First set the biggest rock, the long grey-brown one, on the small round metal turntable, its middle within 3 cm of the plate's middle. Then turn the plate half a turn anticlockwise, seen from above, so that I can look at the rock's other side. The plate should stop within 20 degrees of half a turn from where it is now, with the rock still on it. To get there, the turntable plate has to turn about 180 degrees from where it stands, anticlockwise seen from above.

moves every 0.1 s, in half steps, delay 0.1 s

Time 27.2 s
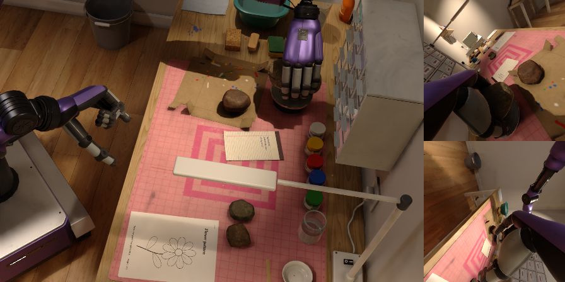C552 R444794481570571488516501599093t527501718i527663719m511576630r483571615l463568604e290768406 L590826578511599496519502598100t530481718i539351722m507360720r476359714l452359691e477747633

Le511494485
Le511494485
L490470501e511496485
Le513492479
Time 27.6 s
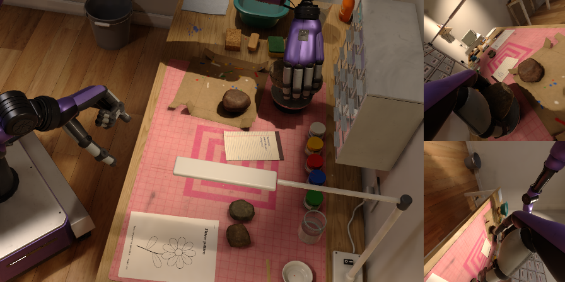C552 R444794481570571488516501599093t527501718i527663719m511576630r483571615l463568604e290768406 L591826578513599498518500598100t530481718i539351722m507360720r476359714l452359691e477747633

Le513492475
L492474502e515494475
L490478501e513496475
L488482499e513498475
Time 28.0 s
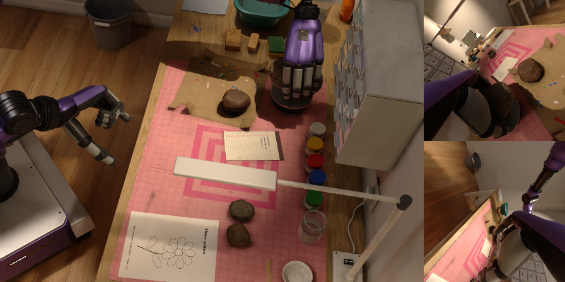C552 R444794481570571488516501599093t527501718i527663719m511576630r483571615l463568604e290768406 L591826578513599498518500598100t530481718i539351722m507360720r476359714l452359691e477747634

L488484499e513500477
L490484499e513500477
L490484501e513498475
L490482501e513496475
